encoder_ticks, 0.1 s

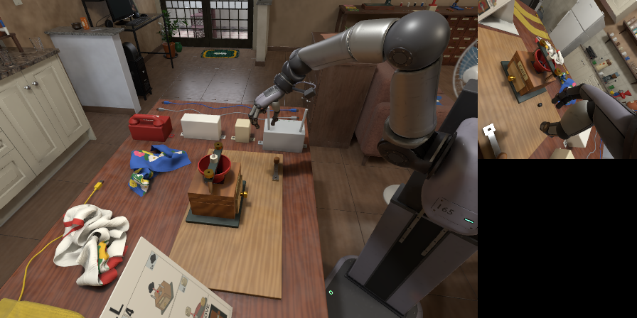R joints 154 4 -96 120 72 -60 -98, 191 -509 1086, 0 -1 -100, 83 -56 0, 37, tips 13 14 104, 20 64 105, 5 65 106, -8 34 55. Torso joints 752. Base. Camera 713 -104 1501, -54 -54 -65, -70 72 -1
3804,2089,960,3415,2869,1365,930,37,13,14,104,20,64,105,5,65,106,-8,34,55,752,0,0,2048

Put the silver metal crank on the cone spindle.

3784,2144,953,3501,2984,1423,828,38,13,14,104,20,64,105,5,65,105,-8,34,55,751,0,0,2048
